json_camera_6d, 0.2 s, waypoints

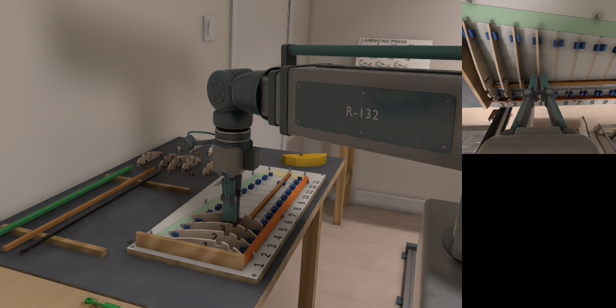R 1 107 858, -2 96 29, 38 -26 89, 3. Camera 397, 2 -96 -29
{"arm": {"position": [0.001, 0.107, 0.858], "rotation": [-0.924, -0.125, 0.362, 0.383, -0.259, 0.887], "gripper": 0.003}}

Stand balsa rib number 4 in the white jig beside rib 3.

{"arm": {"position": [0.000, 0.116, 0.861], "rotation": [-0.923, -0.127, 0.362, 0.384, -0.277, 0.881], "gripper": 0.000}}
